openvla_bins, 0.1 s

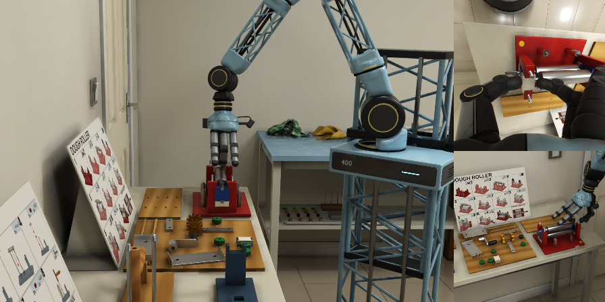R -14 47 1846, -1 100 -2, 7 -2 -100, 26, tips 0 -26 158, 30 122 159, 0 23 160, -30 124 158. Base. Camera 1404, 2 -98 -21

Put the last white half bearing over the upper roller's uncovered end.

129 120 124 128 128 128 50 128 125 128 128 127 128 128 130 128 128 129 127 128 128 128
